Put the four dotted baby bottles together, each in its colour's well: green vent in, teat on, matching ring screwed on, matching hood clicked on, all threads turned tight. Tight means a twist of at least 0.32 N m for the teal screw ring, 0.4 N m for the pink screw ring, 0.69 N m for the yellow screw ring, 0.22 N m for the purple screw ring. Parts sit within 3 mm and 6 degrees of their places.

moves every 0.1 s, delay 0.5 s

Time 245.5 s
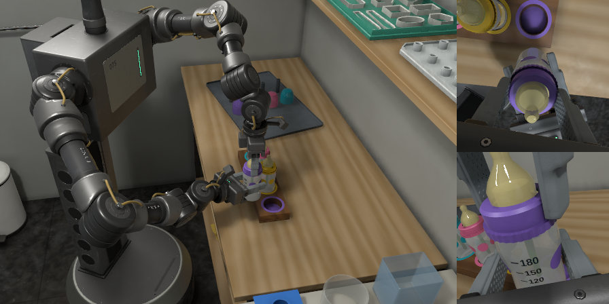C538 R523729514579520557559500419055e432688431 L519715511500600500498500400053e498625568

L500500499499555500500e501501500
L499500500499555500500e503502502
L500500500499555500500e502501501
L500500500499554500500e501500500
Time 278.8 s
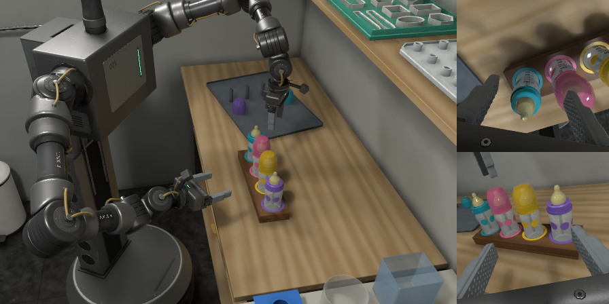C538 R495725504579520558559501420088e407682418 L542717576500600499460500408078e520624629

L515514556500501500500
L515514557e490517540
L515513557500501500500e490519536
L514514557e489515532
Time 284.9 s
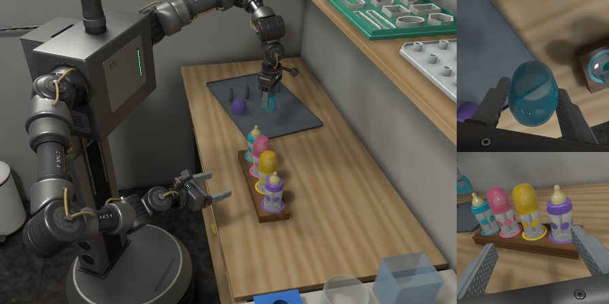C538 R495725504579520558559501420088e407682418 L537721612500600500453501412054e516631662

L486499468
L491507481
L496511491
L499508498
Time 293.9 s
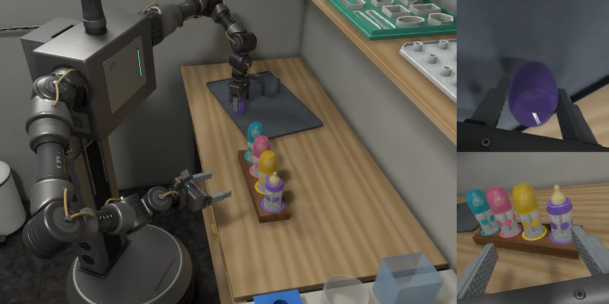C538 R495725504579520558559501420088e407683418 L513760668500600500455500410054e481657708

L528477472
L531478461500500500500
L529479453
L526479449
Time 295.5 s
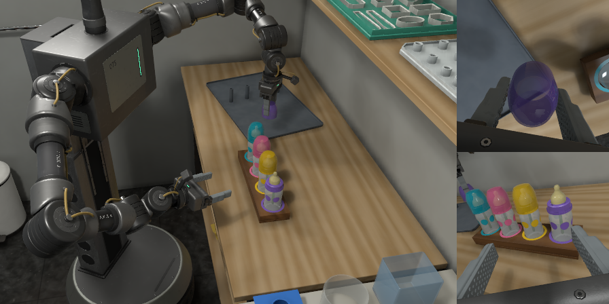C538 R495725504579520558559501420088e407682418 L541731614500600500456500410054e515640667

L503484443e497482443
L502484443e494486443
L501484441
L500486442
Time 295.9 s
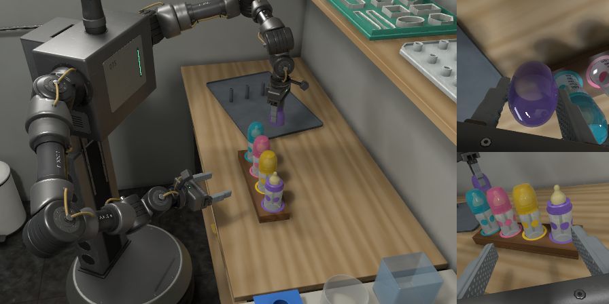C538 R495725504579520558559501419088e407682418 L545724591500600500456500410054e521634646

L498486442
L495487442
L492488442499499499500
L490490442
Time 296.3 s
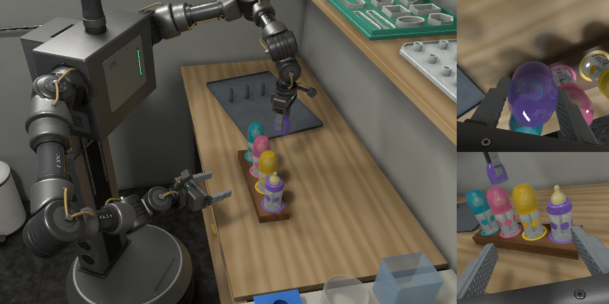C538 R495725504579520558559501419088e407683418 L547717566500600500456500410054e521628618

L486492443
L483497446500500500500e462509438
L480505455e467509452
L480512467
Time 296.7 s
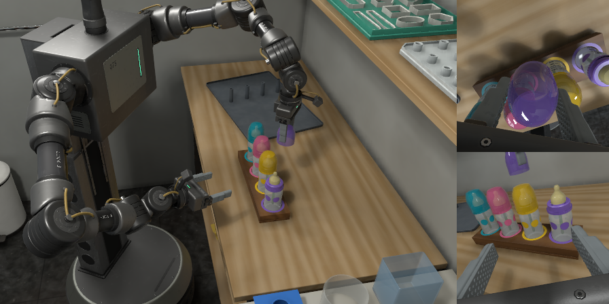C538 R495725504579520558559501419088e407683418 L547712545500600500457500410054e517628600

L486517483
L493517494
L498512500
hold
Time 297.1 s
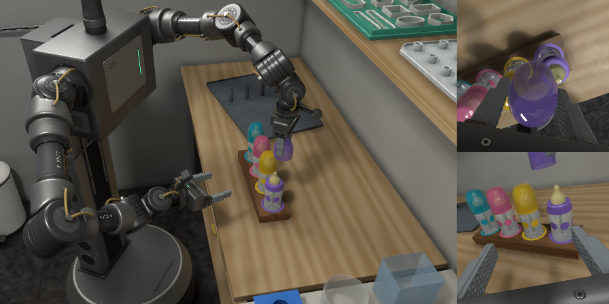C538 R495725504579520558559501419088e407682418 L542710523500600500457500410054e505631575

hold
hold
L500508500
L501517501
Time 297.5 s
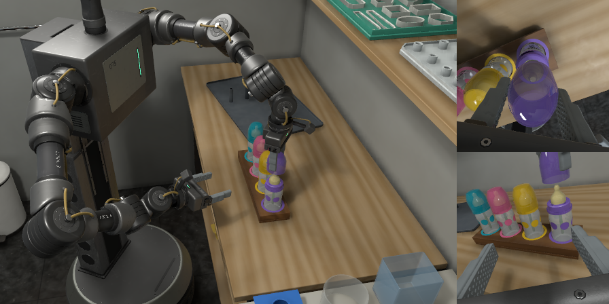C538 R495725504579520558559501420088e407682418 L537716516500600500457500410054e500635567

L501525501
L501525500
L500522500
L499516500
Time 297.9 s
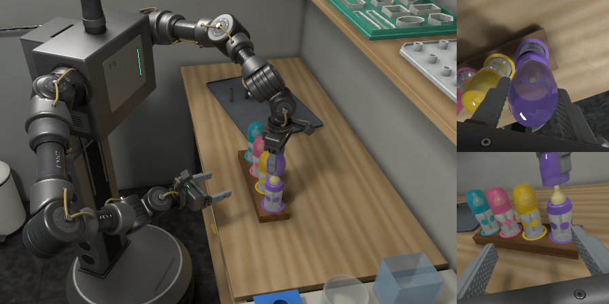C538 R495725504579520558559501420088e407682418 L537716516500600500457500410054e501635567

L499513500
L500511500
L500507500
L500503500500500500515
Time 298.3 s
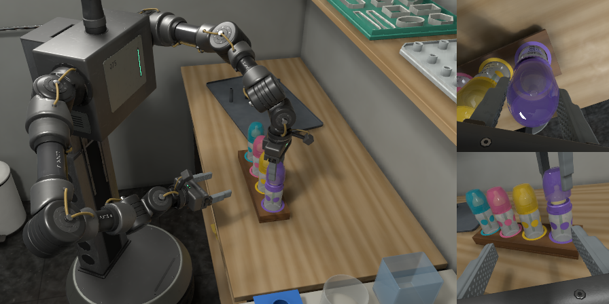C538 R495725504579520558559501420088e407682418 L537726516500600500457500410055e502641567

hold
hold
hold
hold
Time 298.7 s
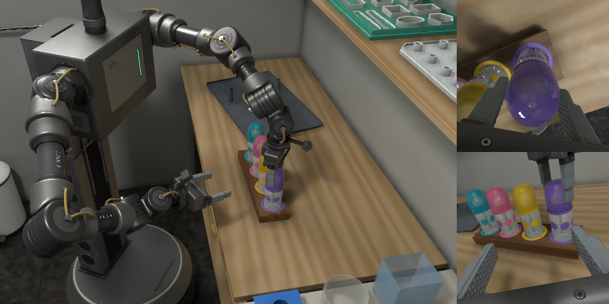C538 R495725504579520558559501420088e407682418 L537731516500600500457500410058e502645567

L500499501
hold
hold
hold
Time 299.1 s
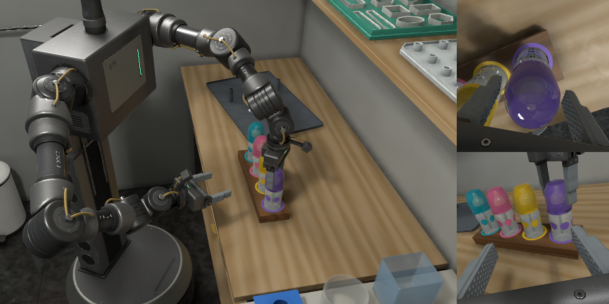C538 R495725504579520558559501420088e407682418 L537732516500600500457500410073e502646566

L500510500
L500520500
L500528500
L501527500
L500524500
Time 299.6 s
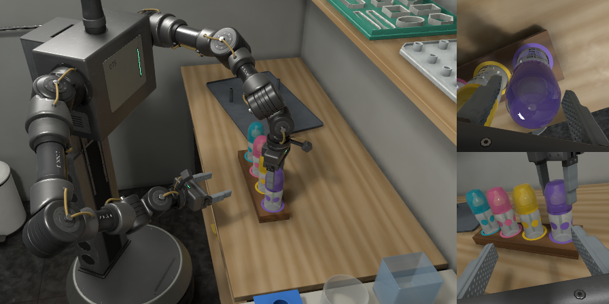C538 R495725504579520558559501420088e407682418 L537731516500600500457500410073e502645567

L500518500
L499515500
L499518500
L499519501
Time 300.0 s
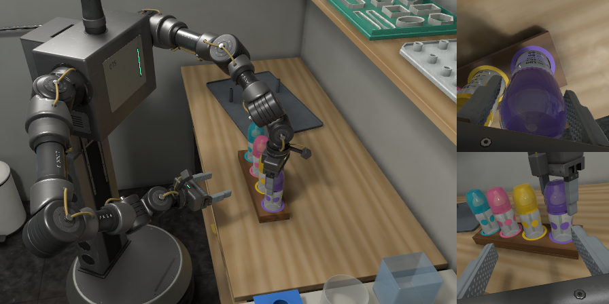C538 R495725504579520558559501420088e407682418 L537741516500600500457500410073e501652565

hold
L499518501
hold
hold
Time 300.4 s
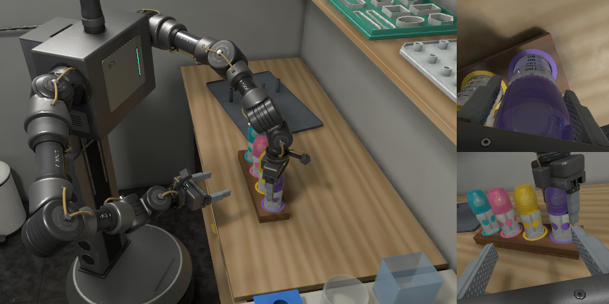C538 R494724504579520558559500420088e407682418 L537743516501600499457500409073e501655565

L499507501
L499494501
L500474501
L500454500
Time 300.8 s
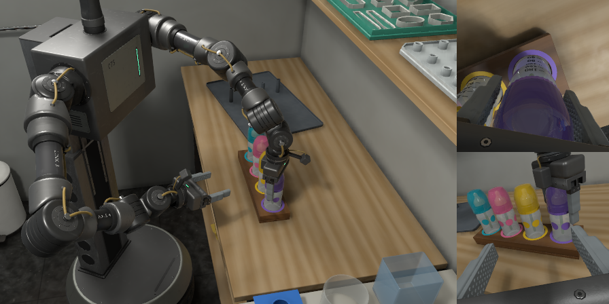C538 R494725504579520558559500420088e407682418 L537743516501600499458500409073e501655565

L499444501
L497448501
L493462502
L488474504
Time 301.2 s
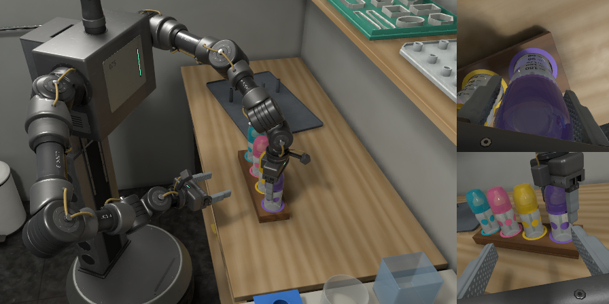C538 R495725504579520558559501420088e407683418 L537740516500600500457500410073e502652566

L475480508
L462480513
L452480516e510468527
L448480517
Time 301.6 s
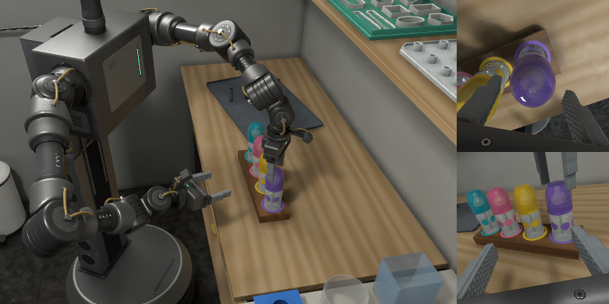C538 R494725504579520558559501420088e407682418 L536722516501600499457500410073e502640567

L449483516
L454485514e498477513
L466489511e495479507
L476493508
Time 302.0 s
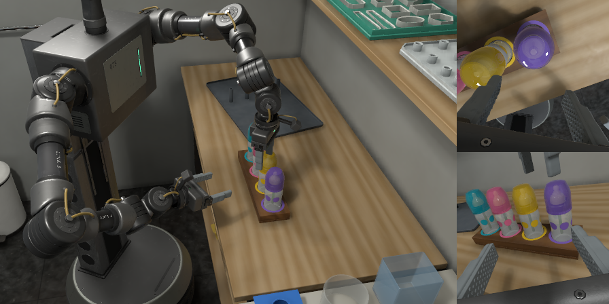C538 R495725504579520558559501420088e407682418 L523712520501600499457500410073e506627578

L487497504
hold
hold
hold
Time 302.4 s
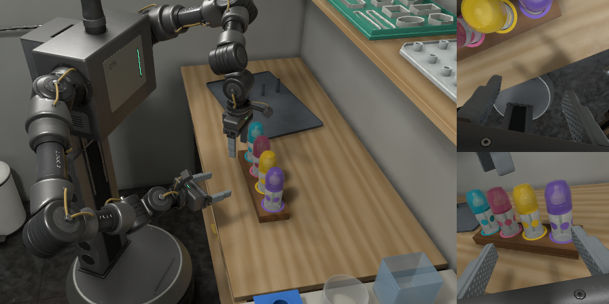C538 R495725504579520558559501420088e407682418 L506707524501600499457500410073e507620584

hold
hold
hold
hold
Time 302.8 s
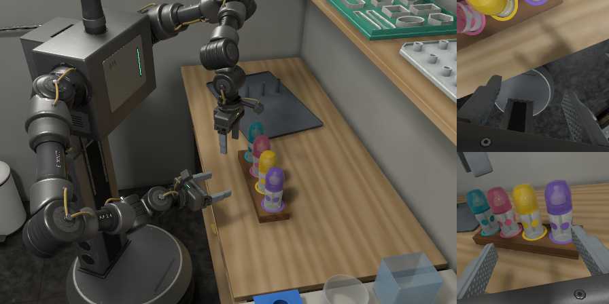C538 R495725504579520558559501420088e407682418 L502705526500600500457500410073e506616585

hold
hold
hold
hold
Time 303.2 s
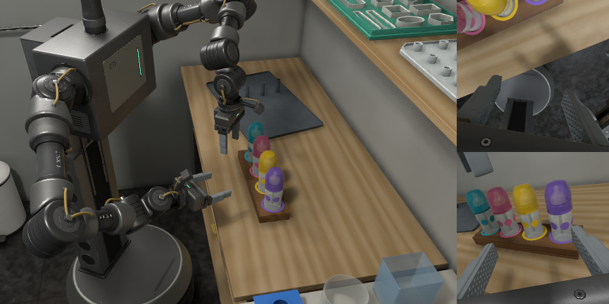C538 R495725504579520558559501420088e407682418 L502705526500600500457500410073e506616585

hold
hold
hold
hold
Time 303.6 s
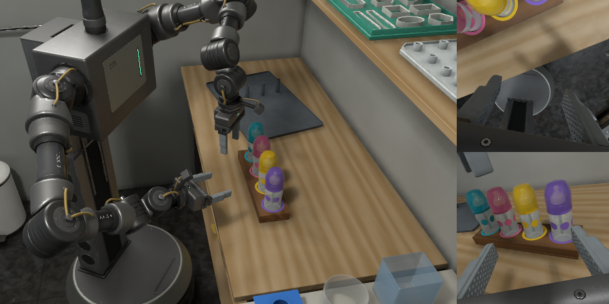C538 R495725504579520558559501420088e407682418 L502705526500600500457500410073e506616585

hold
hold
hold
hold
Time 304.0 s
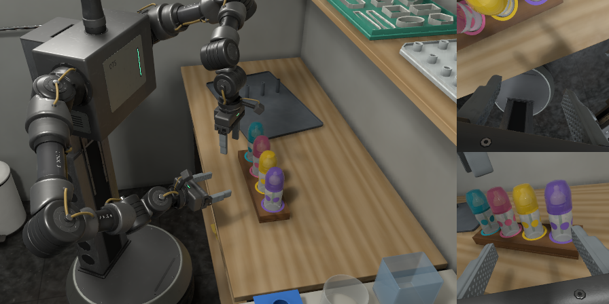C538 R495725504579520558559501420088e407682418 L502705526500600500457500410073e506616585

done
